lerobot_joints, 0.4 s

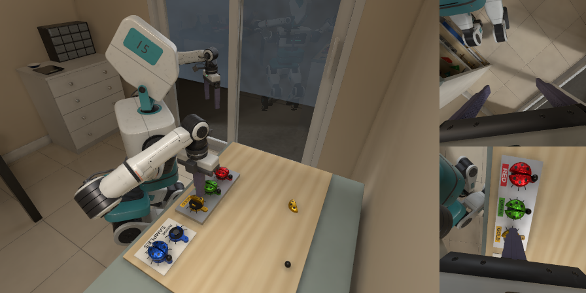R joints 67 137 -29 135 -45 106 -20, 132 -403 68, 0 0 -100, 56 -83 0, 0. L joints 126 40 -99 93 -62 103 -126, 440 200 89, 0 0 -100, 0 100 0, 128. Torso joints 103. Base. Camera -49 -956 672, 34 74 -58, 91 -42 -1
{"right_j1.pos": 67.2, "right_j2.pos": 137.3, "right_j3.pos": -28.7, "right_j4.pos": 135.3, "right_j5.pos": -44.5, "right_j6.pos": 106.1, "right_j7.pos": -19.9, "right_grip.pos": 0, "left_j1.pos": 126.2, "left_j2.pos": 39.9, "left_j3.pos": -99.4, "left_j4.pos": 92.8, "left_j5.pos": -61.6, "left_j6.pos": 102.6, "left_j7.pos": -126.2, "left_grip.pos": 100, "t1.pos": 103.1, "forward.pos": 0.0, "left.pos": 0.0, "turn_left.pos": 0.0}

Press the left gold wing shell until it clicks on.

{"right_j1.pos": 68.1, "right_j2.pos": 137.4, "right_j3.pos": -30.4, "right_j4.pos": 136.4, "right_j5.pos": -45.5, "right_j6.pos": 105.4, "right_j7.pos": -20.0, "right_grip.pos": 0, "left_j1.pos": 126.2, "left_j2.pos": 39.7, "left_j3.pos": -99.4, "left_j4.pos": 92.7, "left_j5.pos": -61.6, "left_j6.pos": 102.6, "left_j7.pos": -126.1, "left_grip.pos": 100, "t1.pos": 102.9, "forward.pos": 0.0, "left.pos": 0.0, "turn_left.pos": 0.0}
